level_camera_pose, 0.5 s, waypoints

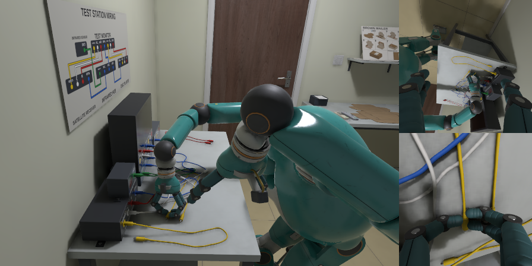R -82 613 706, 9 97 -21, 96 -13 -23, 5, tips 0 -13 127, 12 8 129, -12 10 130. L 70 314 433, -12 90 41, -97 -1 -26, 126, tips 0 75 145, 12 -74 147, -12 -74 147. Base. Camera 613, 1 38 92, 100 -4 0
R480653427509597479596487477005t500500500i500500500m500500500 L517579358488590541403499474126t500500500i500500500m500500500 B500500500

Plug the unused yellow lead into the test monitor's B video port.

R480647427509597479596486477000t500508497i500494498m500491496 B499500500
